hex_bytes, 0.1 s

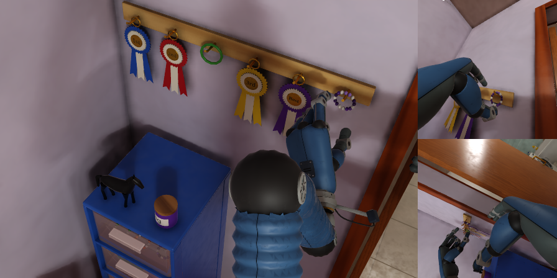R 577 929 752, -97 -14 19, 19 1 98, 154, tips 26 -17 196, 37 167 199, 7 168 200, -22 168 194. L 336 817 869, 46 11 88, 53 77 -37, 55, tips 28 -19 198, 27 -131 199, 11 -69 115, -18 -66 100. Camera 2253, 2 72 69, 100 -3 0

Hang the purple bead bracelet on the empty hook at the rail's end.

8008008008008008000008008008008008008008008008008008008007EE80F7538008008009EB811807800800800800800800800801807811
